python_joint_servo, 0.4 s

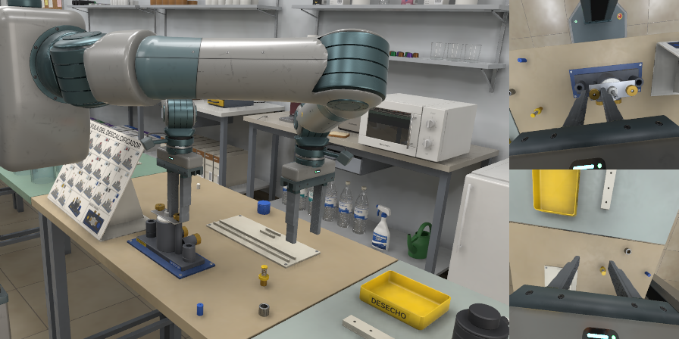R joints 102 63 -123 118 -96 68 -36, 497 -378 151, 0 0 -100, -100 0 0, 70. L joints 80 3 -102 120 -105 84 121, 361 -78 129, -1 0 -100, -5 100 0, 33. Torso joints 857. Base. Camera -276 -1027 590, 66 70 -28, 74 -67 5
right.servo_j([1.787, 1.106, -2.150, 2.063, -1.670, 1.184, -0.625])
right.gripper.move(0.070)
left.servo_j([1.395, 0.057, -1.780, 2.100, -1.833, 1.472, 2.120])
left.gripper.move(0.033)
torso.move(0.857)
base.move(0.000, 0.000, 0.000)

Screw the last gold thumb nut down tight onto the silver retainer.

left.servo_j([1.357, 0.060, -1.749, 2.099, -1.854, 1.521, 2.470])
left.gripper.move(0.018)
